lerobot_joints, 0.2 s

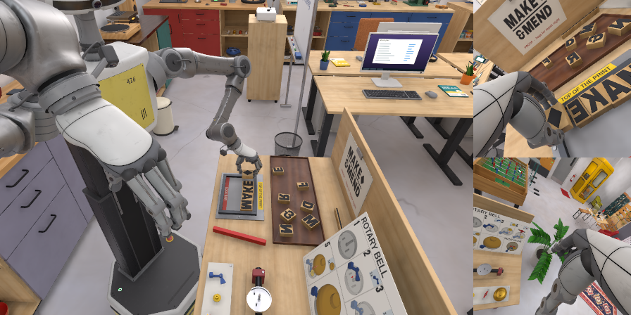R joints 80 75 -32 94 -100 99 -146, 597 -313 1484, 0 0 -100, 100 0 0, 104, tips 9 -10 133, 25 112 135, 7 113 135, -11 113 131. L joints 23 76 -89 132 -9 -77 125, 379 364 923, 0 1 -100, -87 -49 0, 46, tips 13 -18 134, 26 -80 136, 7 -80 135, -11 -46 60. Torso joints 913. Base. Camera 852 -476 1776, -42 66 -62, 84 54 0
{"right_j1.pos": 79.7, "right_j2.pos": 75.2, "right_j3.pos": -32.2, "right_j4.pos": 93.8, "right_j5.pos": -100.2, "right_j6.pos": 99.2, "right_j7.pos": -146.4, "right_grip.pos": 100, "right_thumb_x.pos": 8.8, "right_thumb_y.pos": -10.0, "right_thumb_z.pos": 133.1, "right_index_x.pos": 24.9, "right_index_y.pos": 112.2, "right_index_z.pos": 134.9, "right_middle_x.pos": 6.5, "right_middle_y.pos": 112.7, "right_middle_z.pos": 135.3, "right_ring_x.pos": -11.4, "right_ring_y.pos": 113.1, "right_ring_z.pos": 131.4, "left_j1.pos": 22.5, "left_j2.pos": 75.6, "left_j3.pos": -89.0, "left_j4.pos": 132.0, "left_j5.pos": -8.9, "left_j6.pos": -76.7, "left_j7.pos": 125.4, "left_grip.pos": 44, "left_thumb_x.pos": 13.2, "left_thumb_y.pos": -17.6, "left_thumb_z.pos": 133.9, "left_index_x.pos": 25.8, "left_index_y.pos": -79.6, "left_index_z.pos": 135.5, "left_middle_x.pos": 6.8, "left_middle_y.pos": -79.6, "left_middle_z.pos": 135.4, "left_ring_x.pos": -11.1, "left_ring_y.pos": -46.4, "left_ring_z.pos": 60.2, "t1.pos": 912.7, "forward.pos": 0.0, "left.pos": 0.0, "turn_left.pos": 0.0}

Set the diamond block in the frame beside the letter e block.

{"right_j1.pos": 79.7, "right_j2.pos": 75.2, "right_j3.pos": -32.2, "right_j4.pos": 93.8, "right_j5.pos": -100.2, "right_j6.pos": 99.2, "right_j7.pos": -146.4, "right_grip.pos": 100, "right_thumb_x.pos": 8.8, "right_thumb_y.pos": -9.9, "right_thumb_z.pos": 133.1, "right_index_x.pos": 24.9, "right_index_y.pos": 112.2, "right_index_z.pos": 134.9, "right_middle_x.pos": 6.5, "right_middle_y.pos": 112.7, "right_middle_z.pos": 135.4, "right_ring_x.pos": -11.4, "right_ring_y.pos": 113.0, "right_ring_z.pos": 131.4, "left_j1.pos": 22.5, "left_j2.pos": 75.8, "left_j3.pos": -88.9, "left_j4.pos": 132.0, "left_j5.pos": -8.6, "left_j6.pos": -76.0, "left_j7.pos": 125.5, "left_grip.pos": 30, "left_thumb_x.pos": 12.2, "left_thumb_y.pos": -32.7, "left_thumb_z.pos": 131.9, "left_index_x.pos": 24.4, "left_index_y.pos": -72.1, "left_index_z.pos": 134.3, "left_middle_x.pos": 6.4, "left_middle_y.pos": -72.7, "left_middle_z.pos": 133.9, "left_ring_x.pos": -11.0, "left_ring_y.pos": -45.8, "left_ring_z.pos": 60.5, "t1.pos": 912.7, "forward.pos": 0.1, "left.pos": 0.0, "turn_left.pos": 0.0}
